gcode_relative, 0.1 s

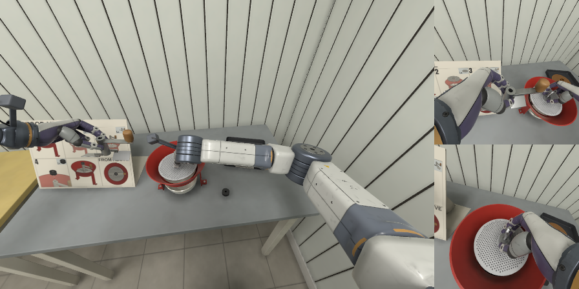R 558 90 937, 8 38 -92, 98 -21 0, 20, tips 16 30 124, 24 65 125, 7 65 125, -10 43 56, -22 41 51. L 541 300 1075, 5 -64 -77, -100 -8 0, 16, tips 15 -30 124, 22 -61 126, 5 -62 125, -10 -43 56, -22 -42 50. Base. Camera 133 -11 1397, 74 -9 -67, -13 -99 0

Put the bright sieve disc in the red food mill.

T1 G91 G1 X-0.1 Y0.2 Z-5.9 A0.0 B0.0 C0.0 S5.9
T2 G91 G1 X0.0 Y0.0 Z0.0 A0.0 B0.0 C0.0 S1.3
